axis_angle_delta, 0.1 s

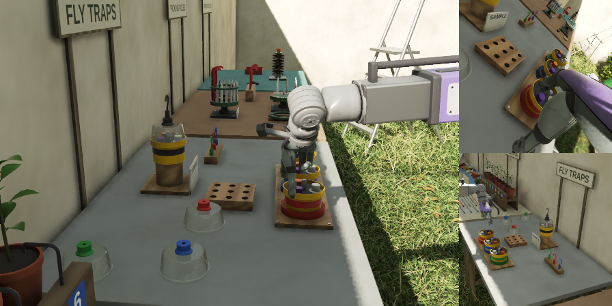R 648 -48 125, 0 1 -100, 0 -100 -1, 93, tips 15 -10 122, 24 103 119, 6 105 123, -9 32 78, -18 32 70. Base. Camera 748 977 521, 4 -95 -30, -100 -4 0

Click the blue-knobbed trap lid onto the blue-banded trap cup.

rotation: -0.77 0.63 -0.15 0.1; thumb: 0.0 0.0 0.0; index: 0.0 0.0 0.0; middle: 0.0 0.0 0.0; ring: 0.0 0.0 -0.1; little: 0.0 0.0 0.1
base: 3.7 4.5 0.0
